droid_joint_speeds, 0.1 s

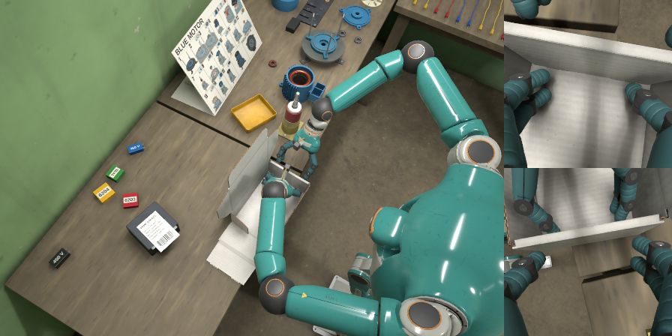R joints 97 68 -104 103 117 -36 50, 473 -151 874, 7 48 -88, 98 -21 -4, 92, tips 0 -55 145, 12 54 148, -12 54 147. L joints 79 30 -75 83 87 -48 65, 480 -95 827, 3 -56 -83, -100 -4 -1, 80, tips 0 49 146, 12 -48 147, -12 -48 147. Torso joints 471. Base. Camera 356 508 2086, 18 -43 -89, -89 -46 5

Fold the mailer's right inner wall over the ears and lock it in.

[-0.31, 0.06, 0.19, -0.01, 0.24, 0.20, -0.39, 0.27, 0.000, 0.000, 0.000, 0.000, 0.000, 0.000, 0.000, 0.000, 0.000, 0.03, -0.04, 0.05, -0.09, 0.16, -0.11, -0.22, 0.36, 0.000, 0.000, 0.000, 0.000, 0.000, 0.000, 0.000, 0.000, 0.000, 0.001, 0.000, 0.000, 0.00]
